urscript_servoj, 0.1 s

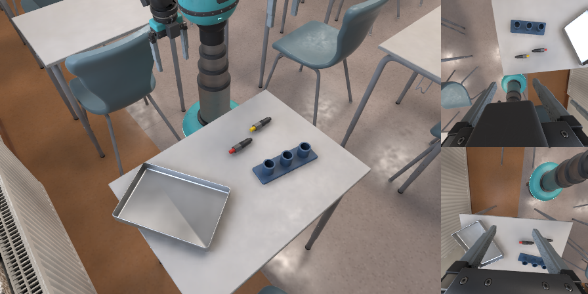R joints 20 118 -10 131 118 -82 31, 242 -320 1050, 0 0 -100, 0 100 0, 80. L joints 125 6 -99 70 -55 98 -116, 398 -45 1158, 0 0 -100, 0 -100 0, 80. Torso joints 226. Camera 932 -670 1626, -49 36 -80, 62 79 -2
servoj([0.3487, 2.0680, -0.1734, 2.2852, 2.0608, -1.4235, 0.5472]) # right
rq_move(0) # right
servoj([2.1893, 0.1036, -1.7260, 1.2250, -0.9639, 1.7038, -2.0279]) # left
rq_move(0) # left
set_torso([0.226])

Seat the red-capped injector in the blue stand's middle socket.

rq_move(80) # right
